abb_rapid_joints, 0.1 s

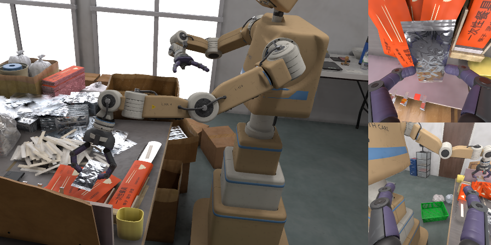R joints 49 34 -36 85 -83 45 114, 330 -92 285, -35 93 -7, 93 36 0, 126, tips 0 -74 146, 0 74 147. L joints 58 20 -13 43 -5 -82 -1, 592 497 120, 21 39 -90, -98 5 -21, 48, tips 0 34 133, 0 -31 132. Torso joints 493. Camera 291 1254 725, 3 -89 -46, -99 -7 7
T_ROB_R: MoveAbsJ [48.7,34.4,-35.8,85.2,-83.2,45.4,114.0], vmax, fine, tool0;
T_ROB_R: g_MoveTo 126.1;
T_ROB_R: Set_thumb [0.0,-74.4,146.1];
T_ROB_R: Set_index [0.0,73.6,146.7];
T_ROB_L: MoveAbsJ [57.5,19.9,-13.3,42.6,-5.2,-82.3,-1.1], vmax, fine, tool0;
T_ROB_L: g_MoveTo 48.3;
T_ROB_L: Set_thumb [0.0,33.8,132.6];
T_ROB_L: Set_index [0.0,-31.1,131.9];
Set_torso [493.1];

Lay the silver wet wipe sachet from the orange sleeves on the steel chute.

T_ROB_R: MoveAbsJ [48.4,34.2,-36.8,83.8,-83.5,45.4,112.1], vmax, fine, tool0;
T_ROB_L: MoveAbsJ [57.5,19.4,-13.6,40.6,-3.7,-80.7,-2.1], vmax, fine, tool0;
T_ROB_L: g_MoveTo 33.4;
T_ROB_L: Set_thumb [0.0,30.3,132.2];
T_ROB_L: Set_index [0.0,-27.3,131.1];
Set_torso [504.2];
